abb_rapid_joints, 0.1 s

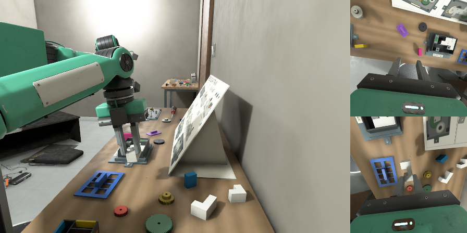R joints 70 44 -67 113 -108 99 -27, 561 -192 906, 16 1 -99, 99 0 16, 25. L joints 80 51 -68 138 -100 100 83, 435 185 974, 27 -4 -96, 0 -100 4, 43. Torso joints 564. Base. Camera 696 -688 1124, -5 97 -25, 100 6 2
T_ROB_R: MoveAbsJ [70.1,43.7,-66.8,113.1,-107.9,99.1,-26.6], vmax, fine, tool0;
T_ROB_R: g_MoveTo 24.6;
T_ROB_L: MoveAbsJ [79.9,51.2,-68.4,138.0,-99.9,100.0,83.4], vmax, fine, tool0;
T_ROB_L: g_MoveTo 43.4;
Set_torso [564.3];
Set_base [0.0,0.0,0.0];

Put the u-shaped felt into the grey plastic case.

T_ROB_R: MoveAbsJ [70.2,39.3,-67.5,117.1,-112.4,98.2,-19.5], vmax, fine, tool0;
T_ROB_R: g_MoveTo 18.9;
T_ROB_L: MoveAbsJ [79.8,51.2,-68.5,138.0,-100.0,100.0,83.3], vmax, fine, tool0;
